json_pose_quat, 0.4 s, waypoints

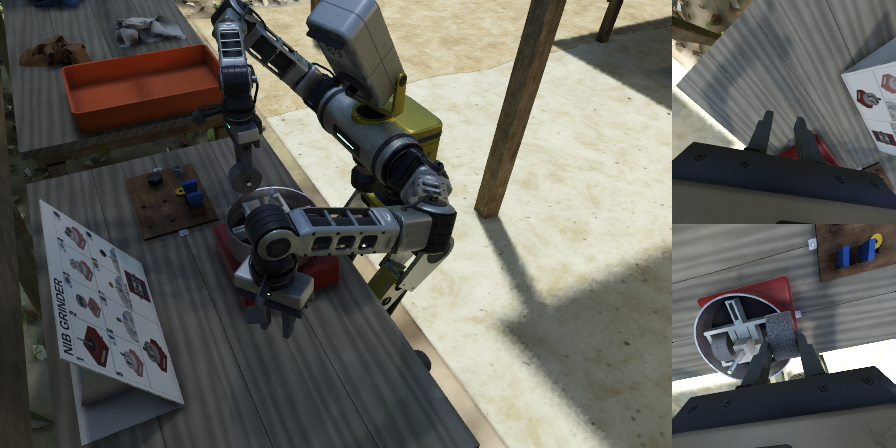R 358 -47 261, 0 0 -100, -8 -100 0, 36. L 500 410 281, 0 0 -100, 58 -82 0, 30. Base. Camera 709 898 990, -40 -62 -68, -86 52 3
{"right": {"position": [0.358, -0.047, 0.261], "rotation": [0.002, 0.999, -0.040, 0.001], "gripper": 0.036}, "left": {"position": [0.500, 0.410, 0.281], "rotation": [0.000, 0.953, 0.302, 0.002], "gripper": 0.030}, "base": [0.000, 0.000, 0.000]}

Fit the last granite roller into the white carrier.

{"right": {"position": [0.332, -0.005, 0.251], "rotation": [0.001, 0.999, -0.039, 0.001], "gripper": 0.025}}
